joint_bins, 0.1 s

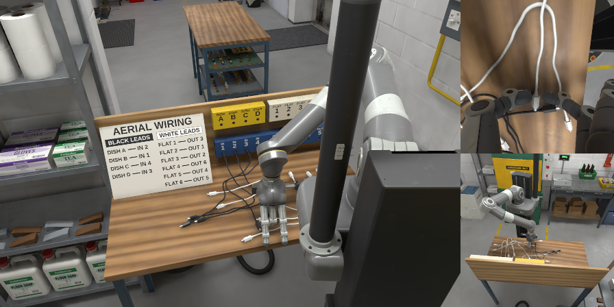R joints 14 76 57 134 -122 67 -84, 307 241 20, 0 0 -100, -100 -10 0, 18, tips 0 -22 158, 30 124 158, 0 19 160, -30 124 157. Torso joints 882. Base. Camera -558 301 944, 80 7 -59, 5 -100 -4

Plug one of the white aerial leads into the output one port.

128 131 126 127 125 129 128 30 128 128 128 128 128 128 128 128 128 128 128 128 127 128 128 128
